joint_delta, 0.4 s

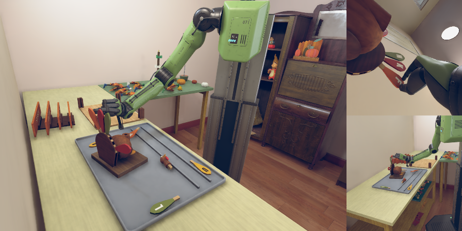R joints 2 32 59 59 -35, 548 -412 214, 93 -33 16, 22 85 48, 3, tips 14 34 124, 16 61 125, 6 44 68, -10 41 60. Torso joints 806. Base. Camera 1060 142 495, -85 -38 -37, -43 90 6

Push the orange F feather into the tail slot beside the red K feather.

R523476453539466497t502504499i501495499m500500500r500500499 B500500500
